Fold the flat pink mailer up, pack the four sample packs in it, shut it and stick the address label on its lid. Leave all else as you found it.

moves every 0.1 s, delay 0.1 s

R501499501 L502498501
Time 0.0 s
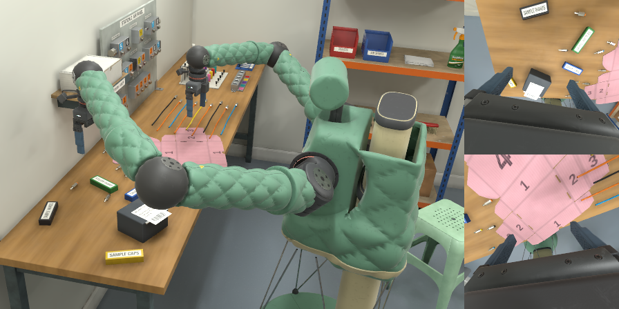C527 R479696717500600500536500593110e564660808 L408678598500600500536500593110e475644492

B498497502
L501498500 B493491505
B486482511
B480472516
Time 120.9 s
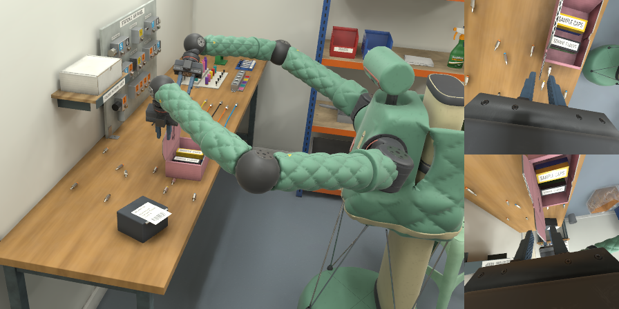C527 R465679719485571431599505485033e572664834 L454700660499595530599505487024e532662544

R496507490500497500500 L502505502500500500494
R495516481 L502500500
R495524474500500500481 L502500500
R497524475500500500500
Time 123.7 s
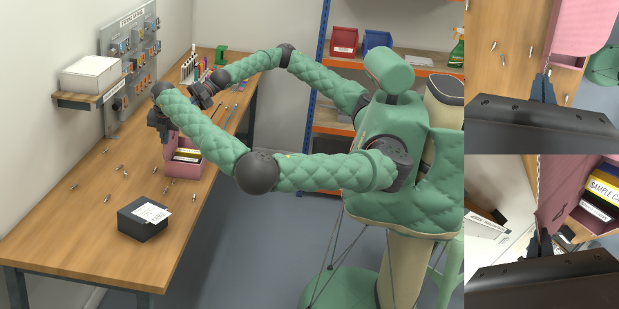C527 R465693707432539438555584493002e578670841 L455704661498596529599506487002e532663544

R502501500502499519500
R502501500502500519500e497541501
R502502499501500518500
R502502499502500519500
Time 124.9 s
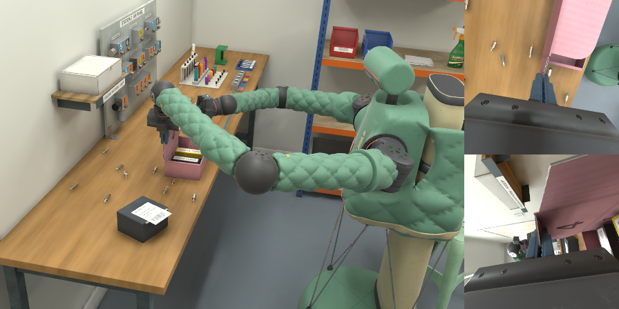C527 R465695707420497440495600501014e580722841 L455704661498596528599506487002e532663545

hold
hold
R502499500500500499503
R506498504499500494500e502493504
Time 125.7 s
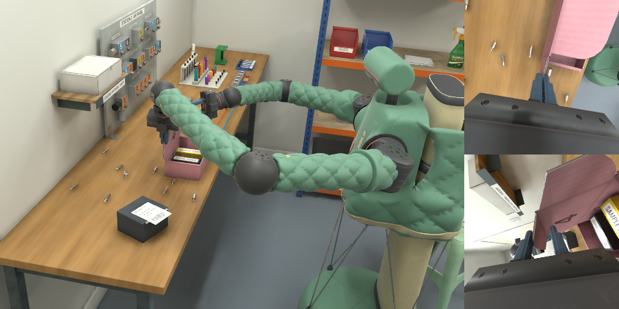C527 R471694711421511440515599498034e584715845 L455704661499596529599505487002e532663545

R518486517498499482500
R514485515499500482500 L501499499
R511486515500501481500
R504492511502502481500e498471499 Le496503505
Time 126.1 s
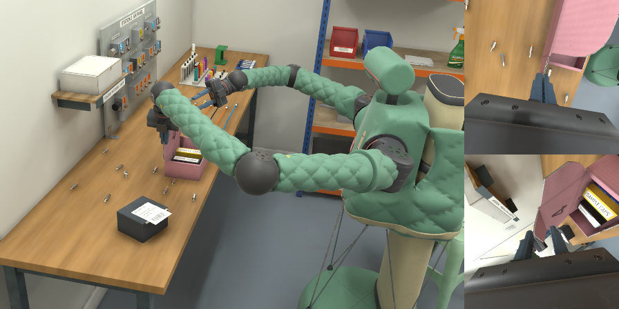C527 R479688719426530439541591495034e591698852 L455704661499596529599505487002e532664544

R497499507504503481500
R492500506505504481500
R491501506506505482500
R491501507506505482500
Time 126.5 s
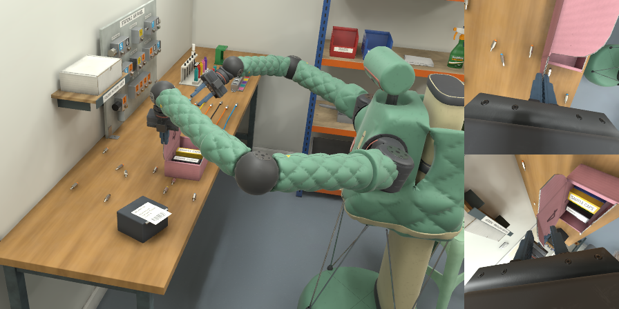C527 R477688723435553445565576496034e589687850 L455704661499596529599505487002e532663544

R492501506506505482500
R492501507506505482500
R492501507506505482500
R492500507505505482500
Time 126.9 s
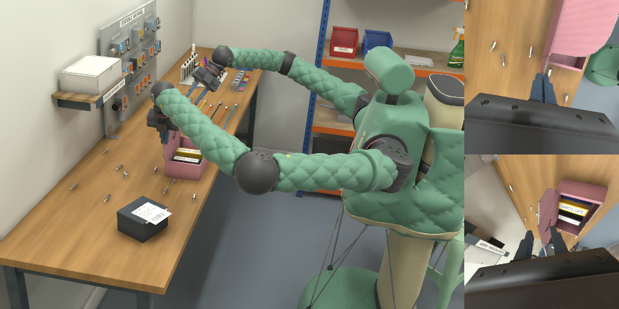C527 R473689727449573454583556496034e582680845 L455704661499596529599505487002e532663544

R492500507505505482500e478485480
R493500506506505483500e478485479
R494499506506504483500
R493499507506504482500
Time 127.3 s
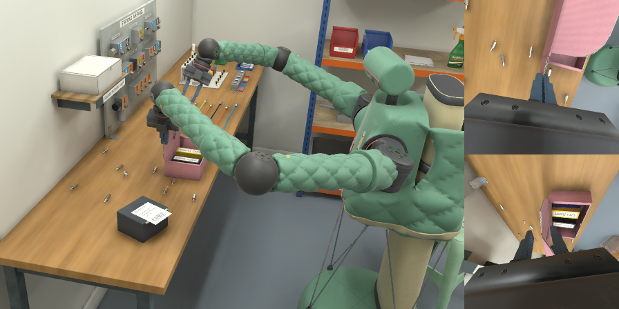C527 R469690730468588463595531493034e574673838 L455704661499596529599505487002e532663544

R493500507505505483500
R495499505504504486500
R497498504504503489500
R499498502
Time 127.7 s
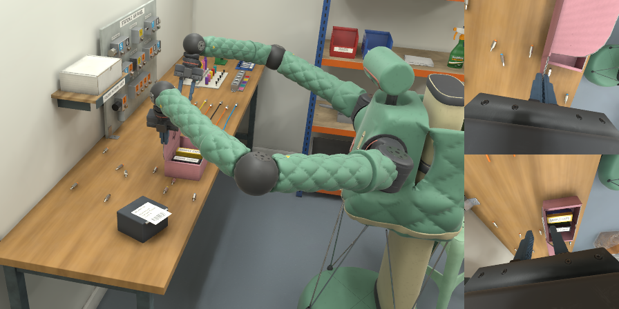C527 R466690732489595470599508488034e566669830 L455704661499596529599505487002e532663544

hold
R501499501500500500500
hold
R501502499500500500497
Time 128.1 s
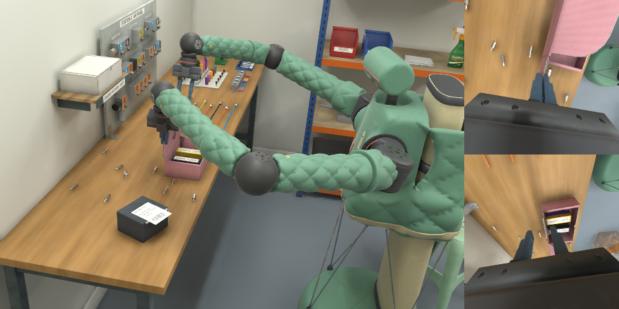C527 R466690733492596472599505487034e564668828 L455704661499596529599505487002e532663544

R501515497500501500497
R501529494500502500500
R500533493500502500485
R499526492
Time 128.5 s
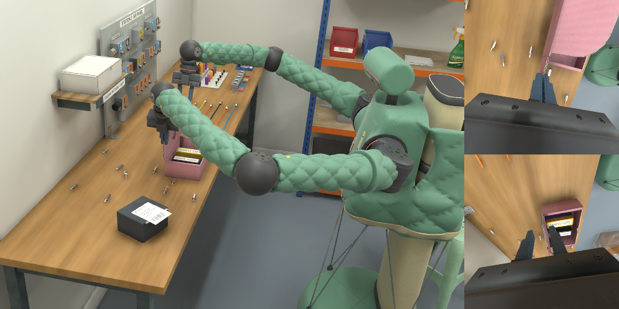C527 R465699731491596472599505486021e564671828 L455704661499596529599505487002e532664544

R499514495e494507495
R501504498
hold
R501498500500500500484
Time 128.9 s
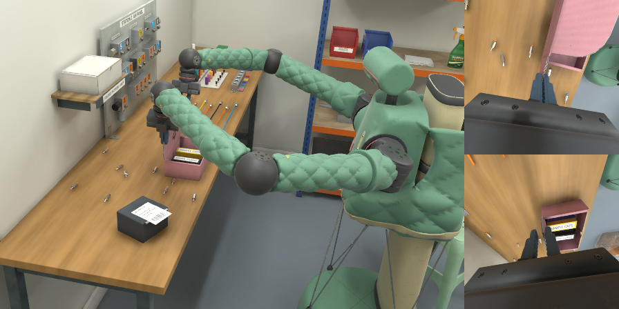C527 R465705730491596472599505485016e563674828 L455704661499596529599505487002e532663544

hold
R501498500500501500500 L502499501501499500500
R504498499500507501500 L504499502501493500500
R507499498499515501500 L506499504501487501500
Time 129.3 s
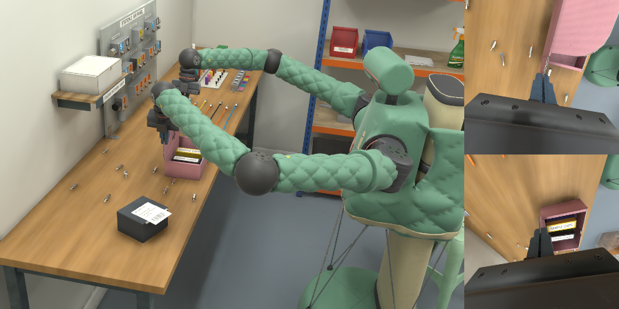C527 R465705730491596472598505483001e563674828 L455704661498596529599505489002e532663544

R508499498499518501500 L507499505502484501500
R508498497499518502500 L508500504502483501500
R508498495499518501500 L509500503502482501500e502496499
R507499494498518501500 L509499503502482501500e502493500
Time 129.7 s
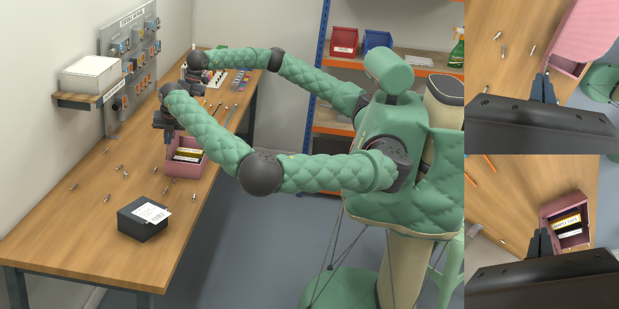C527 R468705730481595475590507458001e567673831 L458705662489595530599507514002e534662541

R507500494498518501500 L508499504502482501500
R507499494498518501500 L508500505502482501500
R506499494499518501500 L508499505502482501500
R506499493499518501500e496495495 L508499505502482501500
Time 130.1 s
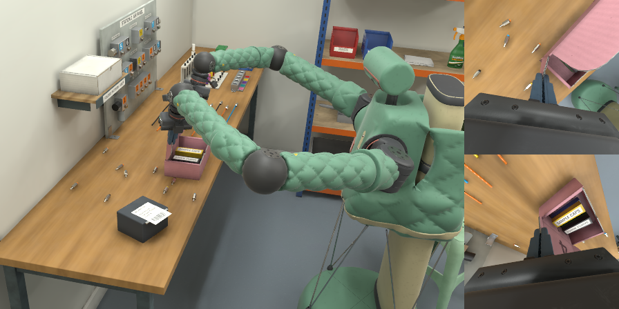C527 R470705728473594479575507434001e569671833 L461705663480594528591507541002e537659539

R506499493498518501500e496495495 L507499505502482501500
R506499493498518501500e495496494 L507500505502482501500
R506499493498518500500 L507499506502482501500
R505499493498518500500 L506500506502482501500e496494508
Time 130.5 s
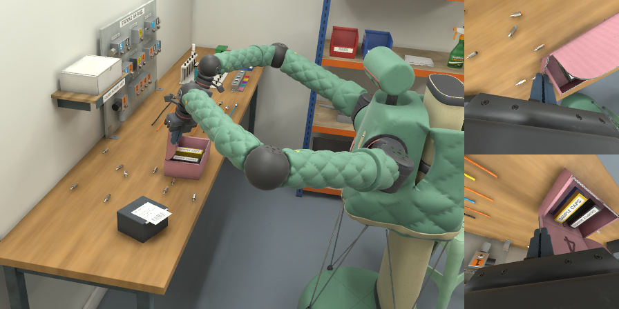C527 R472706726466593486554507416001e569668832 L463705664472593523576506565002e538656539

R504499493498517501500 L506500506502483501500e496493509
R504499492498518501500 L506500506502483501500
R504499492498518501500 L505500506502482501500
R504499492497517500500 L504500506502482501500
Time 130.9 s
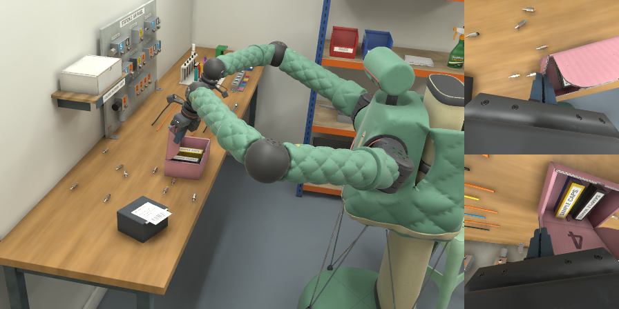C527 R474706723461592494528505404001e567665830 L466706666466592518555505583002e538652541

R503499493497518501500 L504500506502482502500
R503499493497518501500 L504500507502482502500e493494514
R503499493497518500500 L504499506503482502500e493493515
R502498493497518500500 L503499506503482502500
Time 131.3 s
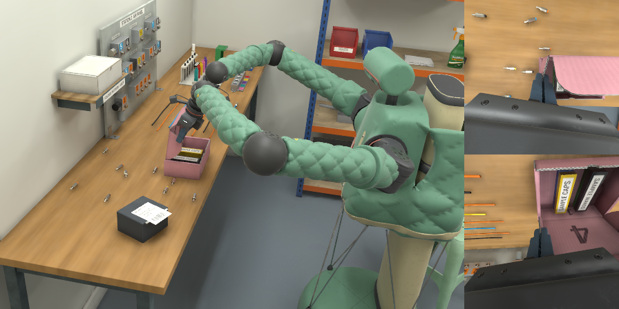C527 R475706720458591502501502400002e565663827 L467706669461592510530502595002e536649545

R501498493497518500500 L502500506502482502500
R502499493497517501500e489497486 L502501506502483503500
R507502496499510507500 L506504502503490509500
R512506497501503514500 L511507499502496516500
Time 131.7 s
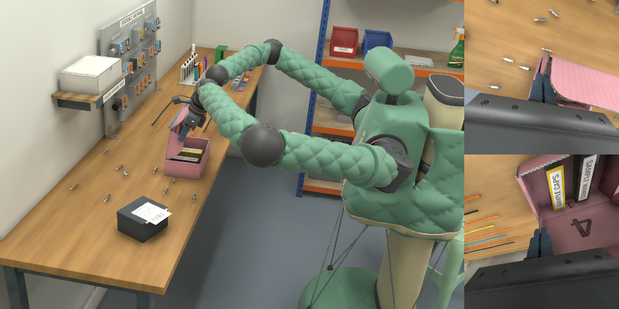C527 R475707717456589510476499403002e561661822 L468706671457590504506498600002e534646550

R514508498502500517500 L514509497502499519500e503505492
R514508498502500517500 L513510498502499519500e502505493
R512510499502500517500 L511512498502500518500
R511511499502500517500 L510513498502500518500
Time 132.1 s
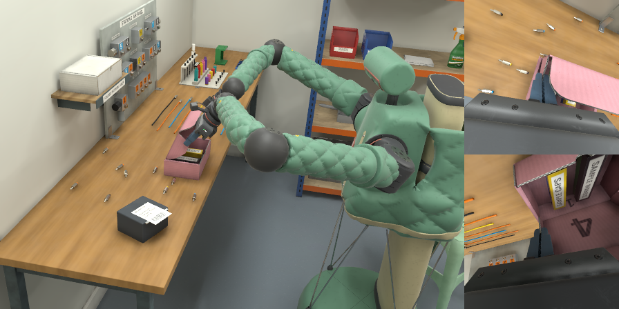C527 R480711716435575513476496403002e563662825 L473710671434575507505495600002e537646546

R510512499502500518500e499512503 L510514498502499519500
R509511499501500518500 L509513498502499518500
R508511499501500517500 L508513498502500517500e492518502
R508511499502500516500 L507513499502499516500e490520504
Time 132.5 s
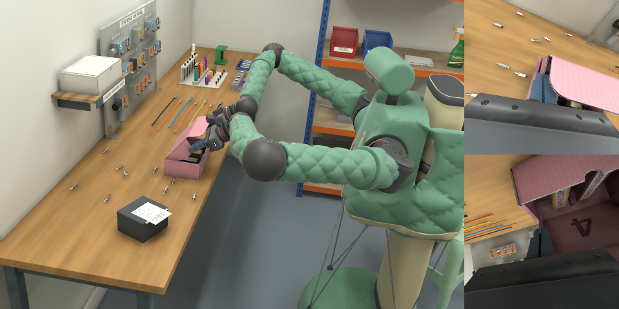C527 R484717716417554515478494403002e564667827 L477716670416554510507493600002e536653544

R506509499501500513500 L506511499502499514500e491518504
R505507499501500510500 L504509499501500511500
R503503499500500506500 L502504499500500507500
R502500499500499503500 L502502499500499503500
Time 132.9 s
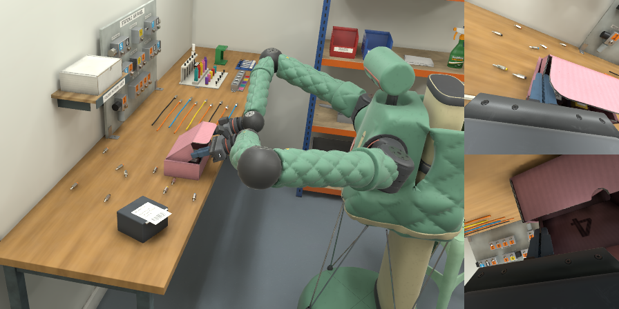C527 R486721716409538517478492403002e561672826 L479720670408537511509492599002e533659544

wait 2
R502498500499500500500
hold
R501498500500500500516
R501498501501500500500
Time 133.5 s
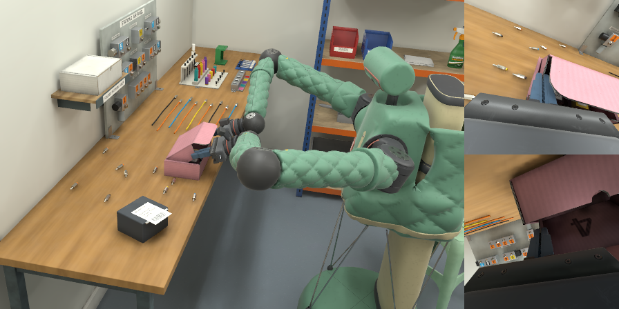C527 R486721716408536517479492403002e561673826 L479721670407536511509492599002e533660545

R504498502502500500518
R512495501502499500500
R521491499502498500500e503494501
R531486496503498500500e503489502
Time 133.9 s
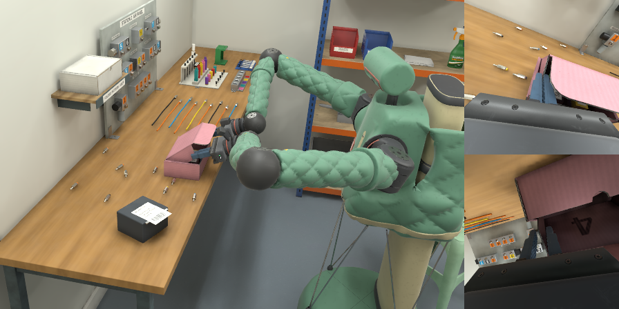C527 R488721716408536517479495402020e562673827 L479721670407536511508492599002e533660545

R539483494505497498503e503488500
R533484496509496495500e504484500
R524485498513494493500e506478501
R519487498515492493500e507477500
